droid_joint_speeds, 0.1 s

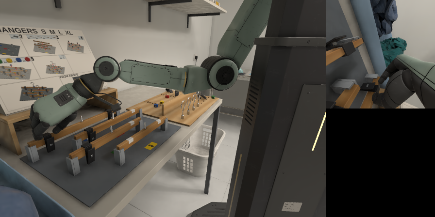R joints -101 21 78 14 -46 -70, -79 691 82, 27 60 -76, -89 45 4, 17, tips 20 31 148, 20 80 150, 8 53 82, -13 51 73. Torso joints 683. Base. Camera -544 335 346, 93 3 -36, 3 -100 2

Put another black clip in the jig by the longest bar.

[0.00, 0.02, 0.29, -0.06, -0.30, 0.09, 0.84, 0.000, 0.000, 0.000, 0.000, 0.011, -0.001, 0.000, 0.000, 0.000, 0.000, 0.000, 0.000, 0.000, 0.000, 0.000, 0.00]
